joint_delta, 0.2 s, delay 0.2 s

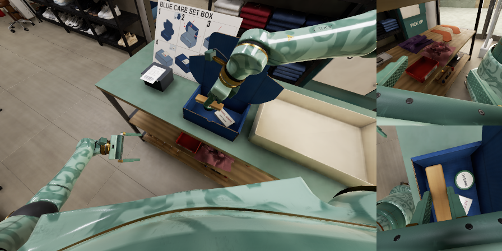R joints 115 46 -112 123 -115 66 7, 462 -128 930, 21 27 -94, 80 -60 1, 29. L joints 20 32 -20 63 144 -102 81, 404 210 695, -2 -96 -26, -95 10 -28, 110. Torso joints 273. Base. Camera 159 -9 1290, 49 -6 -87, -13 -99 0

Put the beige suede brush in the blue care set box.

R468493490491468480517490 B500500500
